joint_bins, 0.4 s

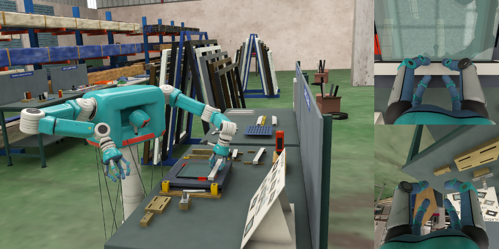R joints 55 85 -67 132 47 -63 30, 445 -344 176, 58 -2 -81, 59 70 40, 44, tips 0 -29 123, 28 0 123, 0 29 123, -29 0 123. L joints 62 31 -54 61 -97 96 -157, 511 186 84, -27 -15 -95, -94 26 22, 35, tips 0 23 123, 25 0 123, 0 -25 122, -25 0 121. Torso joints 536. Base. Camera 1685 -1109 712, -71 67 -22, 69 72 -5

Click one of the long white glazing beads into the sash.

128 128 128 128 128 128 128 89 128 128 128 128 128 128 128 128 128 128 128 128 128 128 128 129 128 128 128 107 128 138 131 141 128 131 128 116 132 116 128 132 128 128 128 128
